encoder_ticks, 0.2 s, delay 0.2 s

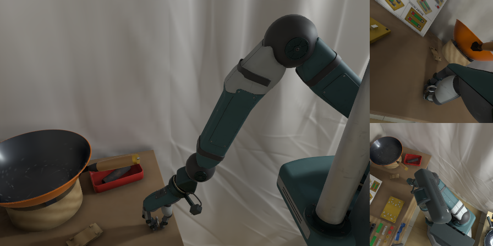R joints -82 43 117 -16 0, 118 528 796, 0 0 -100, 14 99 0, 4, tips 15 37 125, 24 56 126, 6 57 125. Torso joints 611. Base. Camera -425 505 1468, 85 -8 -52, -9 -100 1
1115,2533,3376,1862,2049,4,15,37,125,24,56,126,6,57,125,611,0,0,2048

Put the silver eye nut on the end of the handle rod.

1114,2515,3381,1874,2049,0,16,49,121,23,51,123,6,52,123,611,0,0,2048
